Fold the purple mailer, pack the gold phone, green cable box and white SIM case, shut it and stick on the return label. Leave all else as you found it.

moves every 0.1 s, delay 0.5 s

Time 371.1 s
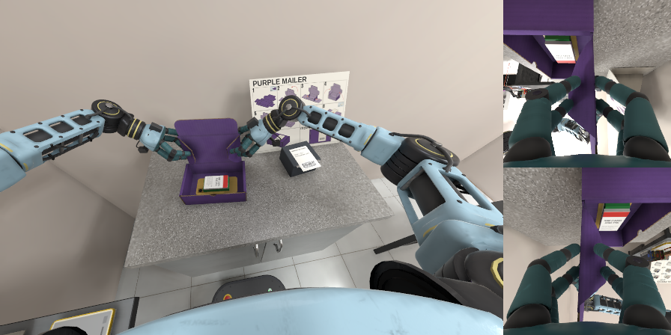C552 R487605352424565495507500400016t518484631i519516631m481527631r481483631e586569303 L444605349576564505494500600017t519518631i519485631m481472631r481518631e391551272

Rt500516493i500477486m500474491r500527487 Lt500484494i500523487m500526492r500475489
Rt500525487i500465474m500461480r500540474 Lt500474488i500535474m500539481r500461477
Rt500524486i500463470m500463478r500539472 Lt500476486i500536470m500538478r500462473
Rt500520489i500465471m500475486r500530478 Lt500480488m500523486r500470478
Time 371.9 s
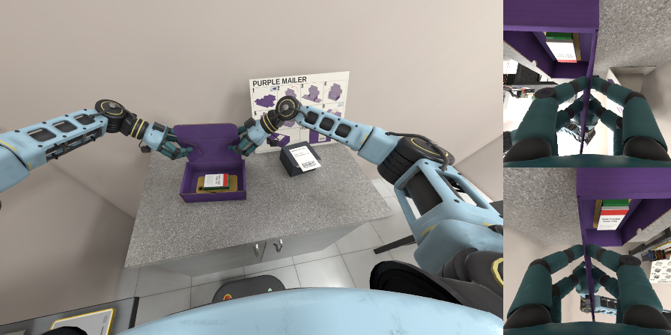C552 R485606352424565495507500400000t518491627i519505629m481512627r481494628e585569304 L445606350576564505493501600000t518511628i519496629m481489627r481507628e392551273

R504499499t500505498i500489495m500493497r500509496 L497499498t500495498i500510495m500506498r500492496
R506499499t500499500i500501500m500501500r500499500 L495499497t500501500i500499500m500499500r500501500
R508499498t500497500i500503500m500503500r500497500 L494499496t500503500i500497500m500497500r500503500
R509499498t500496500i500505500m500505500r500495500 L492499496t500504500i500495500m500495500r500504500
R508499497t500481502i500524500m500519502r500479501 L493499496t500513502i500481500m500487502r500515501
R508499497t501477502i500523501m500522502r500476500 L493499496t500516503i500480501m500484503r500517502
R511499496t501484502i500518501m500523502r500478500 L493499496t500511502i500485501m500484502r500517501
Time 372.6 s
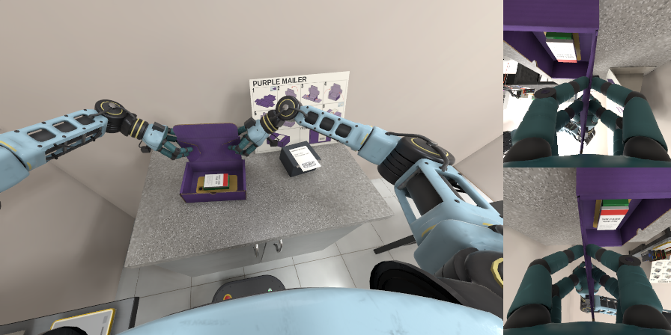C552 R485605352424564495507500400000t518490628i519505629m481512627r481493628e585569304 L445606350577564505493501600000t518511628i519496629m481488627r481507628e392551273

R515499496t500495502m500518501r500491501 L490499495t500503501i500493501m500486502r500508501
R523500496t500501501m500512500r500499501 L483499494m500490501r500501501e497498497
R531498497501500499500m500499500r500503501 L475500492m500494501
R537492499504501495500i500501500m500493500 L466501492m500502500
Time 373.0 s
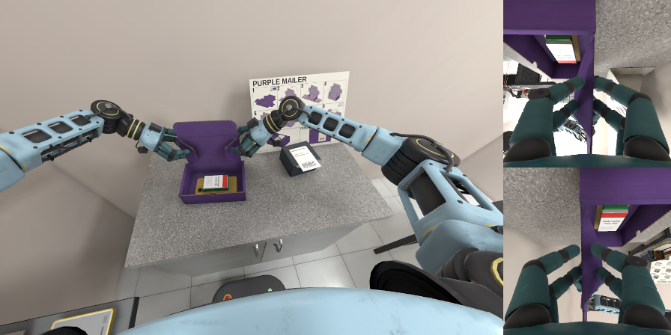C552 R487605352424565495506500400023t518478629i519518630m481524629r481481630e587569303 L443605349576564505493500600018t518520629i519485630m481479629r481518629e391551272

R538483501510502488500m500488500 L462506490m500506500
R528468501519504476500m500490500 L469518480m500510500r500499500
R513457500528507465500 L482532469m500509500
R499453499534511458500 L494541462
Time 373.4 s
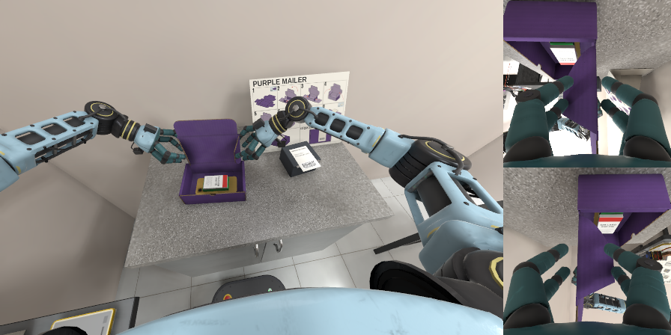C552 R493606351424565495506500400045t519468631i519530631m481544630r481467631e590569301 L439606348576564505493500600036t518526631i519474631m481463631r481528631e389552271

R490455499537515456500 L501541462
R485461500536518459500 L502530472
R484469501533518465500 L502516484
R488478501525513476500
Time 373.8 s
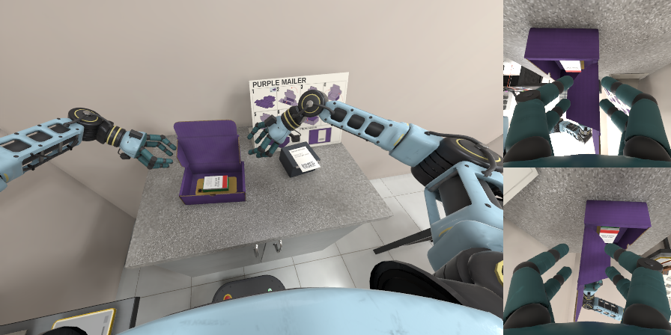C552 R503601351435576506505512401046t519469631i519531631m481534631r481469631e597564298 L428610344576564505493500600036t518526631i519474631m481469631r481527631e386553267

R493487500
hold
hold
R501499498501501499500
